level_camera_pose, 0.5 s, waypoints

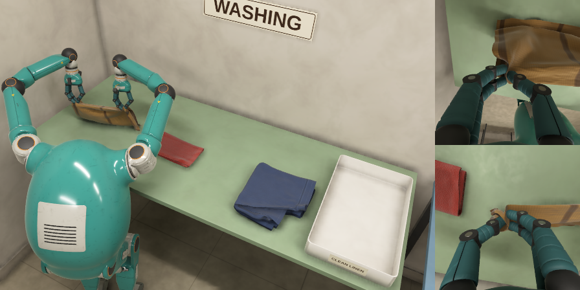R -432 1142 1582, -3 99 -15, -98 0 18, 0, tips 0 -11 145, 12 5 146, -12 8 146. L -681 1145 1632, -2 99 -16, 98 -1 -19, 0, tips 0 7 146, 12 -8 147, -12 -7 146. Base. Camera 1297, 2 66 75, 100 -3 0
R392785645497599485402500518000t500500500i500500500m500500500 L330786658498599484598499481000t500500500i500500500m500500500 B500500500

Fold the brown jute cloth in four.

R391787640497599484402500518000t500517492i500486493m500486494 L329788652498599484598499481000t500480489i500515493m500513494
